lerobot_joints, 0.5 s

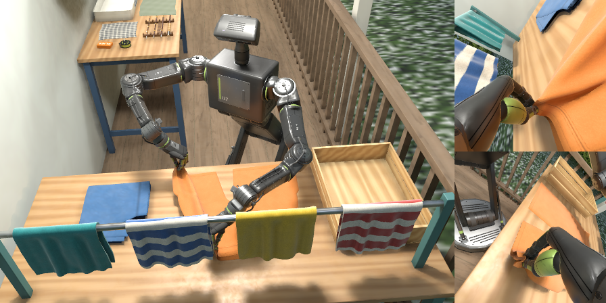R joints 91 38 -100 96 120 -69 -73, 417 -102 898, 5 -7 -100, -54 84 -9, 0, tips 16 39 125, 22 52 126, 8 51 125, -12 47 122, -28 49 109. L joints 65 36 -58 61 75 -49 -39, 686 244 879, 29 11 -95, -64 76 -11, 0, tips 19 -42 124, 18 -57 125, 7 -49 126, -12 -47 121, -27 -49 109. Torso joints 391. Base. Camera 1426 764 2119, -64 -39 -66, -50 87 -3
{"right_j1.pos": 90.7, "right_j2.pos": 38.4, "right_j3.pos": -99.5, "right_j4.pos": 95.9, "right_j5.pos": 120.4, "right_j6.pos": -69.1, "right_j7.pos": -73.3, "right_grip.pos": 0, "right_thumb_x.pos": 15.9, "right_thumb_y.pos": 38.8, "right_thumb_z.pos": 125.1, "right_index_x.pos": 21.7, "right_index_y.pos": 51.9, "right_index_z.pos": 126.2, "right_middle_x.pos": 7.6, "right_middle_y.pos": 51.0, "right_middle_z.pos": 125.2, "right_ring_x.pos": -12.5, "right_ring_y.pos": 46.7, "right_ring_z.pos": 122.1, "right_little_x.pos": -28.1, "right_little_y.pos": 48.6, "right_little_z.pos": 109.4, "left_j1.pos": 65.0, "left_j2.pos": 35.6, "left_j3.pos": -57.7, "left_j4.pos": 61.4, "left_j5.pos": 75.2, "left_j6.pos": -49.4, "left_j7.pos": -39.2, "left_grip.pos": 0, "left_thumb_x.pos": 18.7, "left_thumb_y.pos": -42.4, "left_thumb_z.pos": 124.1, "left_index_x.pos": 17.7, "left_index_y.pos": -56.9, "left_index_z.pos": 125.3, "left_middle_x.pos": 6.8, "left_middle_y.pos": -49.3, "left_middle_z.pos": 125.5, "left_ring_x.pos": -12.4, "left_ring_y.pos": -46.7, "left_ring_z.pos": 121.1, "left_little_x.pos": -27.3, "left_little_y.pos": -48.7, "left_little_z.pos": 109.3, "t1.pos": 391.4, "forward.pos": 0.0, "left.pos": 0.0, "turn_left.pos": 0.0}

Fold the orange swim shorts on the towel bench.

{"right_j1.pos": 96.1, "right_j2.pos": 35.3, "right_j3.pos": -99.4, "right_j4.pos": 101.6, "right_j5.pos": 120.6, "right_j6.pos": -68.4, "right_j7.pos": -64.5, "right_grip.pos": 0, "right_thumb_x.pos": 20.4, "right_thumb_y.pos": 79.8, "right_thumb_z.pos": 101.7, "right_index_x.pos": 18.5, "right_index_y.pos": 28.0, "right_index_z.pos": 114.2, "right_middle_x.pos": 4.9, "right_middle_y.pos": 40.5, "right_middle_z.pos": 119.5, "right_ring_x.pos": -12.4, "right_ring_y.pos": 46.4, "right_ring_z.pos": 122.0, "right_little_x.pos": -28.0, "right_little_y.pos": 48.5, "right_little_z.pos": 109.4, "left_j1.pos": 62.3, "left_j2.pos": 43.2, "left_j3.pos": -54.7, "left_j4.pos": 70.3, "left_j5.pos": 78.8, "left_j6.pos": -49.3, "left_j7.pos": -41.0, "left_grip.pos": 0, "left_thumb_x.pos": 20.9, "left_thumb_y.pos": -79.4, "left_thumb_z.pos": 102.2, "left_index_x.pos": 20.1, "left_index_y.pos": -36.5, "left_index_z.pos": 116.3, "left_middle_x.pos": 4.6, "left_middle_y.pos": -37.5, "left_middle_z.pos": 118.7, "left_ring_x.pos": -12.4, "left_ring_y.pos": -46.3, "left_ring_z.pos": 121.7, "left_little_x.pos": -27.2, "left_little_y.pos": -48.6, "left_little_z.pos": 109.3, "t1.pos": 389.8, "forward.pos": 0.1, "left.pos": 0.0, "turn_left.pos": 0.0}
